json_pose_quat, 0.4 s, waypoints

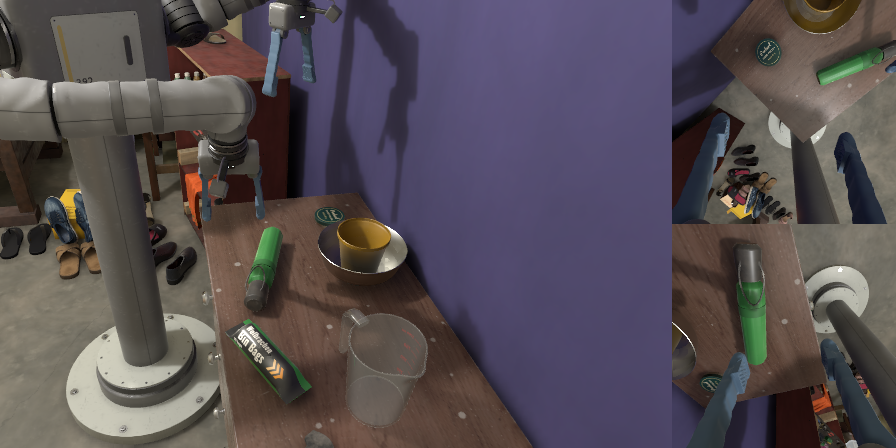R 523 9 177, -21 19 -96, -63 -78 -2, 86. L 421 253 355, 0 0 -100, 12 -99 0, 124. Camera 1138 -456 673, -51 66 -56, 75 66 9
{"right": {"position": [0.523, 0.009, 0.177], "rotation": [0.056, -0.933, 0.330, 0.131], "gripper": 0.086}, "left": {"position": [0.421, 0.253, 0.355], "rotation": [0.001, -0.998, -0.060, 0.000], "gripper": 0.124}}

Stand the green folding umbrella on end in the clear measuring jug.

{"right": {"position": [0.575, 0.036, 0.096], "rotation": [0.074, -0.888, 0.425, 0.156]}, "left": {"rotation": [0.000, -0.998, -0.061, 0.000]}}
